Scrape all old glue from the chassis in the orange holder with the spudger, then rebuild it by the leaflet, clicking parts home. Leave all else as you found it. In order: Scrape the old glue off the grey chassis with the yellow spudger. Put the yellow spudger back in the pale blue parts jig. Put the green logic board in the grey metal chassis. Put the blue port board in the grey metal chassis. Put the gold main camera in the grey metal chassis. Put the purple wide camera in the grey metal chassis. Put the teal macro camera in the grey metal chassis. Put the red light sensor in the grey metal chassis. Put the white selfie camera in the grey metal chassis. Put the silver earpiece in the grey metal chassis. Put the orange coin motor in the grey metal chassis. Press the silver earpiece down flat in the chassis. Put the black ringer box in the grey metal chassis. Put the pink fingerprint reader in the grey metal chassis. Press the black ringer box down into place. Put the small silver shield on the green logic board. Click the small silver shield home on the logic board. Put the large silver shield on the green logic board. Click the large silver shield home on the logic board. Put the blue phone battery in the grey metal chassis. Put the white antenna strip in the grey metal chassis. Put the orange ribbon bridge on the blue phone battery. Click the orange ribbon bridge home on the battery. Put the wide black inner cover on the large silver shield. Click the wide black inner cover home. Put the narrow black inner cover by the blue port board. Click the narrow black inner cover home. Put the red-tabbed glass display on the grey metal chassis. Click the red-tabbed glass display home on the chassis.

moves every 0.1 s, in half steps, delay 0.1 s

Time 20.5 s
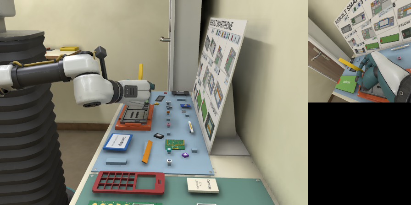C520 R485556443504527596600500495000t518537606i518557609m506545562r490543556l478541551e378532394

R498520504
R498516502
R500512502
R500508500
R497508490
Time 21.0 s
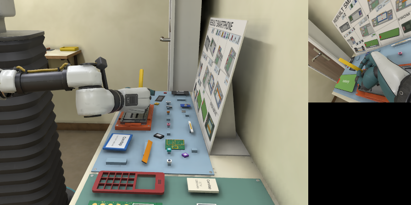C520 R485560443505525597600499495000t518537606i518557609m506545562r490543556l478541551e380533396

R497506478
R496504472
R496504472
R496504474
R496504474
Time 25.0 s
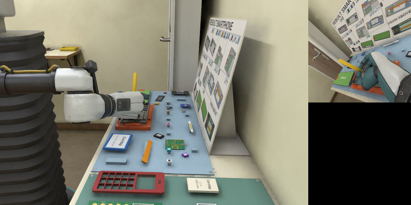C520 R480560433505526597600499495000t518537607i518557608m506545562r490543556l478541551e376528386

R496504474
R493504484
R490504497
R493502512
R497502522
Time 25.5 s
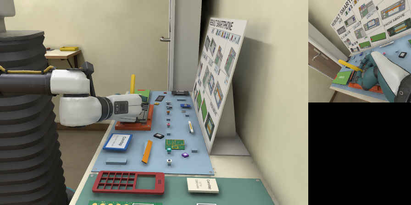C520 R479560430505526596600500495000t518536607i518557608m506545562r490543556l478541551e375527384

R500500528
R500500530
R500500530
R500500530
R500500528
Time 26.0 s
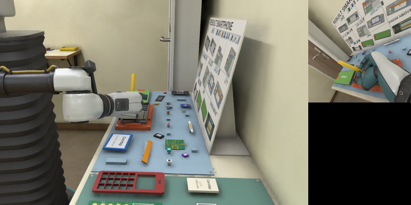C520 R479561436505526596600500495000t517536607i519557607m506545562r490543556l478541551e375530387

R502500528
R502500530t502524484
R500500530
R499500520
hold
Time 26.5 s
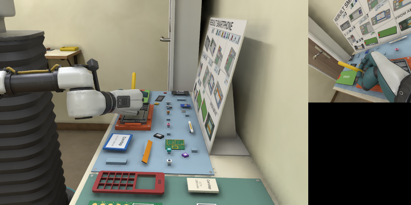C520 R479561443505526597600499495000t517536608i519556607m506545562r490543556l478541551e374533393

hold
hold
R500484502500500500500
R500470502494500500500
R502462498476500502500
R505460490458500503500
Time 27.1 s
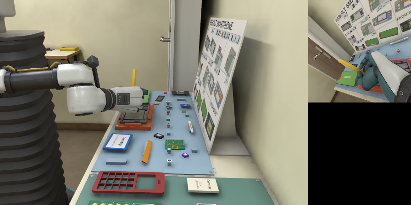C520 R480558443504530595600500495000t516536607i519556607m506545562r490543556l478541551e373533393

R509468479446500501500
R512482473438500502500
R514494471434500502500
R514498471434500504500t504524483i506475477
R514500473434500504500
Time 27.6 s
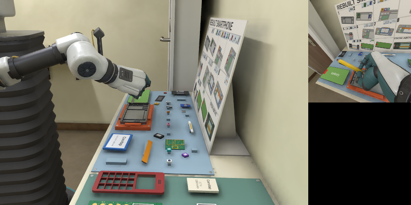C520 R482554435503574567600499496000t516536607i519556607m506545562r490543556l478541551e378535400

R512502475434500502500
R512504475434500502500
R512506473438500504500
R512506473446498503500
R510506473454498503500
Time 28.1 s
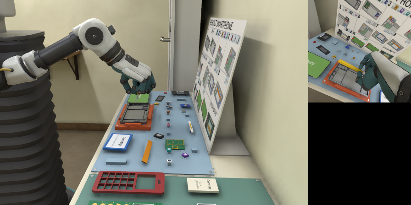C520 R486557425501599517600499495000t516536607i519557607m506545562r490543556l478541551e387537420

R508506475472498502500
R507504478
R503502484496500500500
hold
Ri506475478
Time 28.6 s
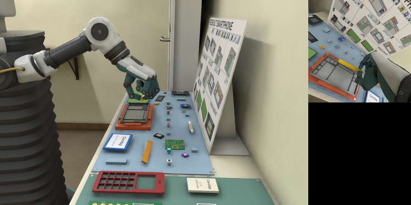C520 R488558418500600500600500496000t516536607i519557607m506545562r490543556l478541551e389537421

hold
hold
hold
hold
hold
Rt505524483i506475479
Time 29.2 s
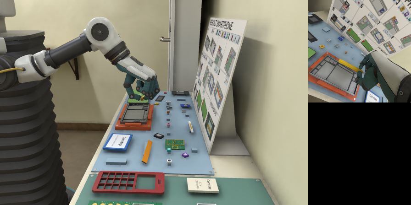C520 R488558418500600499600500495000t516536607i519557607m506545562r490543556l478541551e389537422

hold
hold
R501500482502500500500
R501502458506500500500
R503506424512498499500
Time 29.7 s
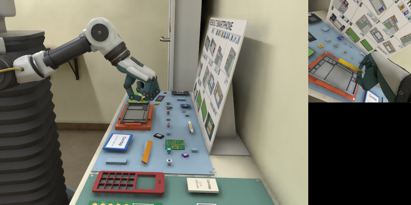C520 R488559416500600501600500495000t517536607i519557607m506545562r490543556l478541551e389537420

R506508397516498499500
R506510377520498499500
R504512373522496499500
R504510375520498499500
R505508385518498497500
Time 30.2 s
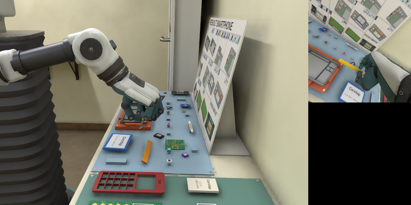C520 R490563383500598519600500498000t517536607i519557607m506545562r490543556l478541551e386522380

R505504416512500497500
R502500444t504524481
R500498476
R500496494
hold
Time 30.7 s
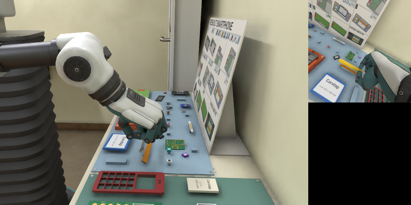C520 R491564370501597524600499498000t517536607i519557607m506545562r490543556l478541551e387515373

R498498502
hold
hold
B502503500
B508513500
B516526500
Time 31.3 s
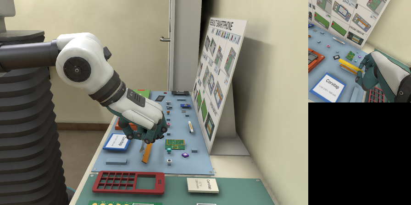C520 R492564371501597524600499498000t517536607i519557607m506545562r490543556l478541551e388515375

B523538500
B528546501
B530549501
B529546501
B525540500
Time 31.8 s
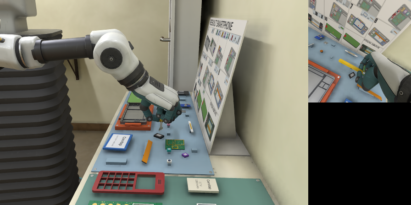C520 R504564399501597523600499499000t517536607i519557607m506545562r490543556l478541551e399515400

B519531500
B511517500
hold
hold
hold
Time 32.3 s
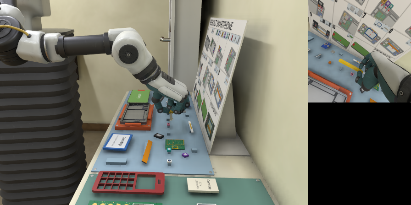C520 R508564407501597523600499498000t517536607i519557607m506545562r490543556l478541551e404515409

hold
Rt505524482i506475480
hold
hold
hold
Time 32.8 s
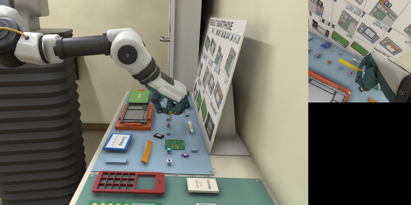C520 R508564407501597523600499499000t517536607i519556608m506545562r490543556l478541551e404515409

hold
hold
R496508500
R494522500
R496528500
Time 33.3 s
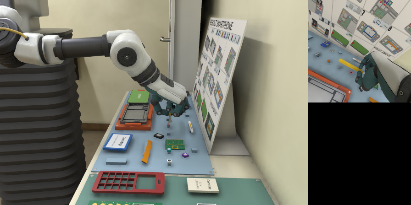C520 R507567406501597524600499499000t517536607i519556608m506545562r490543556l478541551e404516410

R498522500
R498510502
hold
hold
hold
hold
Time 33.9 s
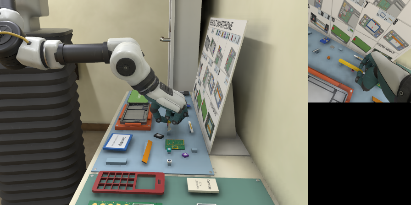C520 R507570406501597524600499498000t517536607i519556608m506545562r490543556l478541551e404517411

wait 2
R510506501
R520516503
R516522505
R506522506
R500512502
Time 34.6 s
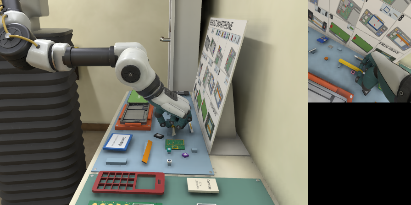C520 R510575406501597524600500499000t517536607i519556608m506545562r490543556l478541551e409519416

Rt504520487i504480486
R496496500t501507496i501492496
Rt500499500i500501500
Rt500497500i500503500
R498498502t500495500i500505499
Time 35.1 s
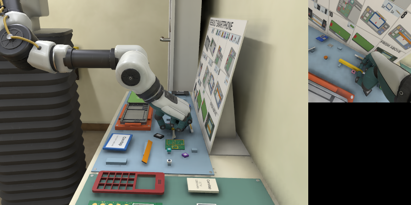C520 R510576406501597524600499498002t517535607i519558608m506545562r490543556l478541551e409519416

Rt500495500i499506500m500499505r500498504l500499502
Rt500497500i499504500m500498507r500499504l501498505
Rt501500500m500499508r500498507l500499504
Rm500500506r500500504
Rm500500505r500500503l500500502
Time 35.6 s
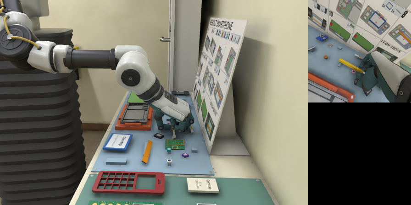C520 R510576406501597524600499498007t518531607i518563608m506543571r490541562l478540556e409519416

Ri500499500m500500502r500500502
Rm500500502r500500502
Rr500500502l500500502
R498494502
R498486502r500499501
R498476500t499494500i499506500r500499501l501500501
R498460498498500502500t497484501i498516500
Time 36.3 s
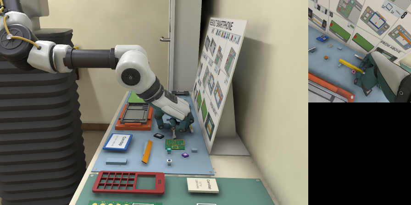C520 R510574406501597524600499498007t518531607i518563608m506543574r490541566l478540559e408519415

R497450490494502502500t497488500l501499501
R498458464492502504500t499490501
R496476438491502509500
R497488428491502509500
R496496436492502506500
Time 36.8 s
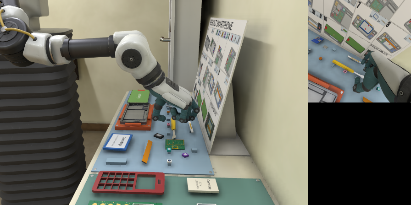C520 R510566396497598518600504497031t516515608i516579608m506543574r490540566l479539560e411513410

R497502448494500504500
R496506462496500502500
R497508480
R498510494498500500500
R498506500
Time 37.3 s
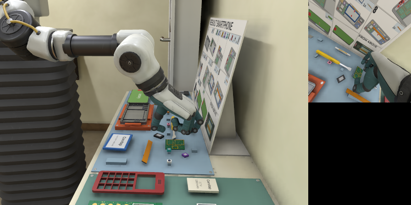C520 R509568385494599515600507496031t516515608i516579608m506543574r490540566l479539560e415511411

R498500502
hold
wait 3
R496494502
hold
hold
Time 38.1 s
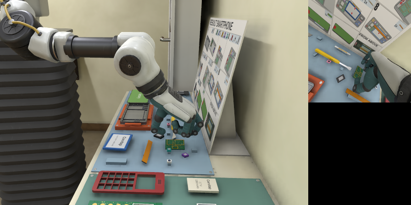C520 R509569385494599514600507496031t516515608i516579608m506543574r490540566l479539560e415511411

hold
R498496502
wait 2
R498498498508502499500
R498502494516502499500
R497504490518502499500
R499506492516502499500
R498516496510500499500
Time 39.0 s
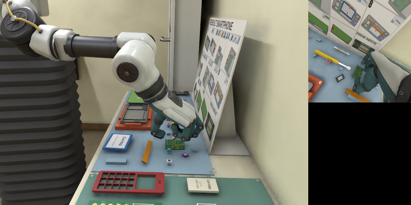C520 R509570384494597523600507496031t516515608i516579608m506543574r490540566l479539560e418508411

R498524500504500500500
R496520502
R496508502
hold
R496496504t501504499i501495500
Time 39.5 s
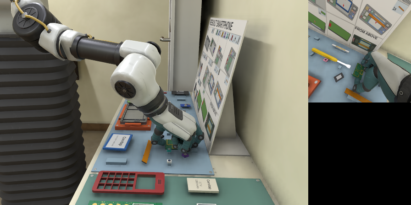C520 R509575383495596528600507496031t516515608i516579608m506543574r490540566l479539560e424506413

hold
Ri501495500
Rt500499500i500499499
Rt499501500i500497499m500500498r500500498l500500498
R496496502t499502500m500500497r500500497l500500497
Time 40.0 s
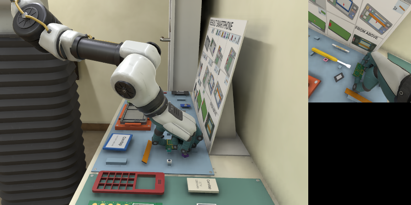C520 R509576383494596528600507496027t516517607i517575608m506543574r490540566l479539560e424506413

Rt500504499i500496500m500500497
Rm500500497r500500497l501500497
Ri501496499m500500497r500500497
Rm500500497r500500497l501501498
Rm500500497r500501497l500501498
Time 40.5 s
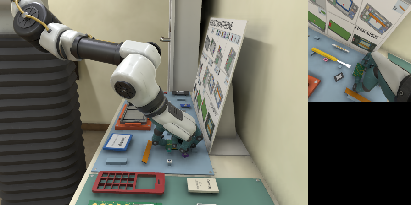C520 R509576383494596528600507496026t516518607i516574608m506543570r490540562l479539556e424506413

R498494504
R498480504i500496499m500501498l500501499
R496464506
R487456517496500498500t500504499r499501499l500501499
R480456533
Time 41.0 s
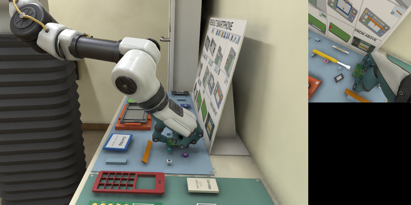C520 R509571384495596527600507495026t516518607i516574607m506544566r491541559l479541553e418508410

R473464550496500498500
R466476570494500498500
R457490587492500499500
R452496601492500497500
R451496605492498497500
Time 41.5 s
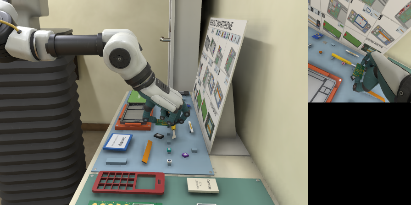C520 R502566398496598521600505495026t516518607i516574608m506544566r490541558l478541553e401511404

R451498607492498497500
R451498609490500497500
R453498605490500497500
R454498599492500499500
R459498585494500498500
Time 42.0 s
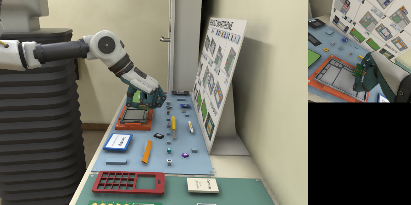C520 R487566428500599511600501495026t516518607i516574608m506544566r490541558l478541553e382525415

R466502570
R479510547498498500500
R490516525
R497512510
hold
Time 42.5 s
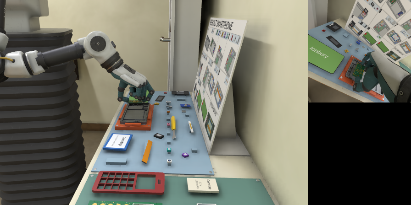C520 R481568441501600509600500495026t516518607i516574608m506544566r490541558l478541553e378533427

hold
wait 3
R502498502
R504500502
hold
R500498502
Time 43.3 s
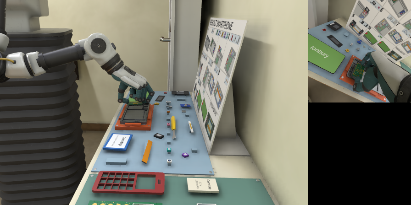C520 R481569441500600509600500495026t516518607i516574608m506544566r490541558l478541553e378533429

hold
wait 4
R498500502502500500500
R498504502504502502500
R498504502
R498502502502500502500
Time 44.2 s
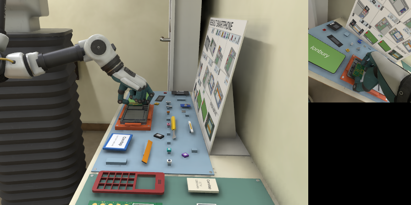C520 R481570441500599511600501495026t516518607i516574608m506544566r490541558l478541553e378533428

R500502502
R500500502
hold
hold
Rt500502499i500497499
Rt500501500i500499500
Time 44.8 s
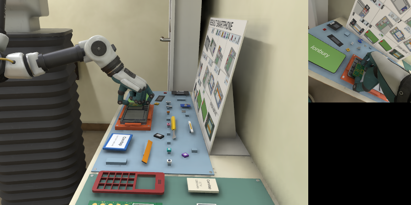C520 R481570441499599512600501495026t516518607i516574608m506544566r490541558l478541553e378533428

Rt499499500i500501500
Rt499497501i500503500
Rt500496502i500504500
Rt500498500m500499503r500500502l500500502
Rm500499505l500500503
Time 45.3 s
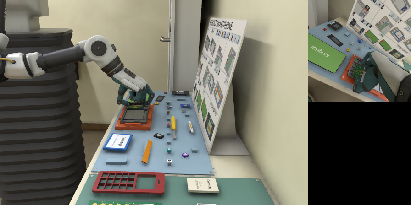C520 R481570441499599512600501495031t516515608i516578608m506544566r490541559l478541553e378533428

hold
Rm500500504r500500502
Rm500500503l500500502
Rm500500503r500500502
R500494502r500500502l501498503
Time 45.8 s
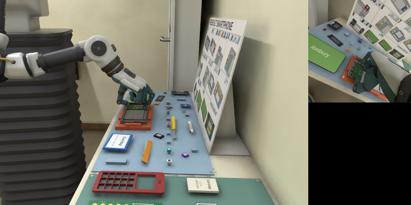C520 R481570441499599512600501495031t516515608i516578608m506543573r490541562l478541557e378533428

R502482502500504500500r500500502
R510470503502510500500t501504499i500495500r500499503l501498502
R531470508502526498500t501510499
R549480511504544498500i500495500
R557490516506558500500t501504499i501495500r500500501
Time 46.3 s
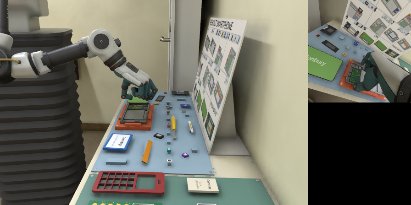C520 R487565442503599514597501477020t516523607i516573608m506543574r490540565l479539560e384536435

R557494516506564498500
R555498515504564496500t500499500
R551498513504566496500i500499500
R549498513504566496500t500499500
R549498515502564496500t500501499i500497499m500500499r500500499l500501499
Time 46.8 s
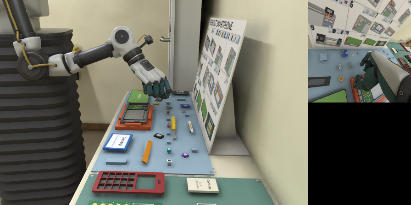C520 R502565445514598514567501426018t517523606i517569608m506543574r490540566l479539560e400539460

R549498515502564494500t500501500i499500500m500500501r500499500l500501500
R551498515502566494500t500503500i500498500m500500499r500500499l500500499
R553498517502564494500t500501501i500501501m500500501r500500501l500500501
R555496517499560492500i500501500
R551500515500552494500
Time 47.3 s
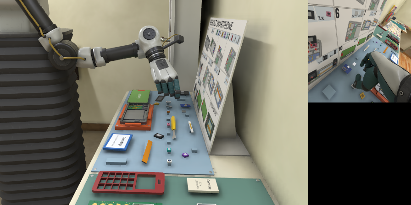C520 R516565449525597504515500401016t517525607i517568608m506543574r490540566l478539560e421530474

R545506513500544496500
R529514508500526498500
R512520505
R500514502
R498502500500500498500
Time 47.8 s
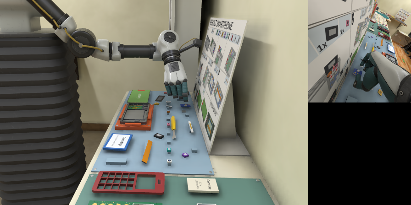C520 R524569451527596498494500400016t517525607i517569608m506543575r490540566l478539560e431522477

hold
R498496502
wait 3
R496496502
hold
hold
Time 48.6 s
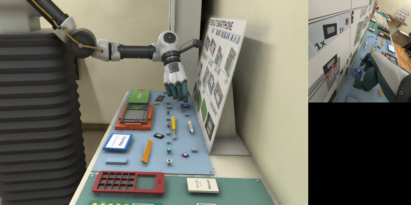C520 R524569450527596498494500400016t517525607i517569608m506543575r490540566l478539560e431522477

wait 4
R496504502500498500500
R496514502
R496520500
R498518500
R498512502
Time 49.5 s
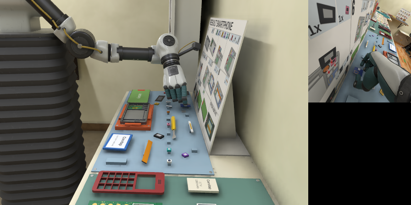C520 R523573450527596499495500400016t517525607i517569608m506543575r490540566l478539560e431523476

R498504502
R498498502
Rt501505499i501495500
hold
Ri500495500
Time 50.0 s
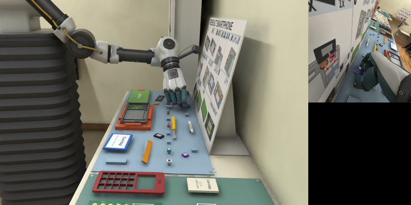C520 R523574451527596499495500400013t517527606i518567608m506543575r490540566l478539560e431523476

Rt500502500i500495500
Rt500498500i500499500
Rt500500499i501497498m500500498r500500498l501500498
Rt500501499m500500497r500500497
Rt500503499i500496499m500500497r500500497l501500497
